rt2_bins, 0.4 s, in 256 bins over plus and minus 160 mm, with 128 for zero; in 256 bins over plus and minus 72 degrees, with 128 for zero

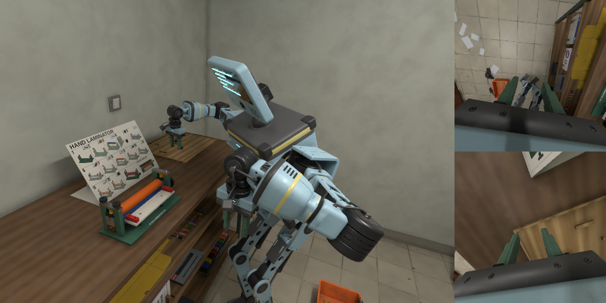R 316 -542 109, 0 -1 -100, 53 -85 1, 45. L 379 338 221, 0 0 -100, 51 -86 0, 48. Base. Camera 677 845 719, -41 -81 -41, -90 43 5

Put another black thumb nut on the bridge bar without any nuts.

0 128 128 128 128 128 128 151 128 128 128 128 128 128 143 95 98 123
